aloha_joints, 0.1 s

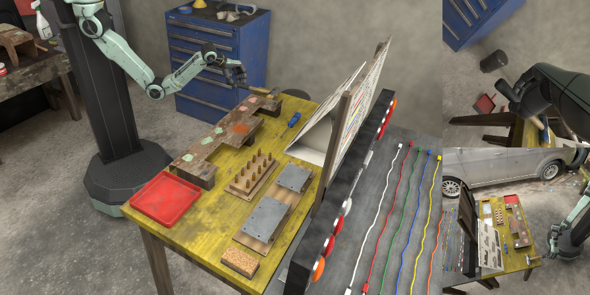R joints -52 31 102 26 -91 -57, 410 567 823, 32 23 -92, -38 92 10, 24, tips 20 38 147, 28 81 150, 6 80 149, -16 75 145. Torso joints 444. Base. Camera 1639 -347 1628, -65 43 -63, 56 83 -1
[-0.905, 0.535, 1.774, 0.449, -1.585, -1.000, 0.21, 0.020, 0.038, 0.147, 0.028, 0.081, 0.150, 0.006, 0.080, 0.149, -0.016, 0.075, 0.145, 0.444, 0.000, 0.000, 0.000]

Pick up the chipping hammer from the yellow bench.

[-0.912, 0.525, 1.795, 0.446, -1.599, -0.989, 0.08, 0.021, 0.043, 0.146, 0.028, 0.077, 0.149, 0.006, 0.078, 0.149, -0.016, 0.075, 0.145, 0.444, 0.000, 0.000, 0.000]
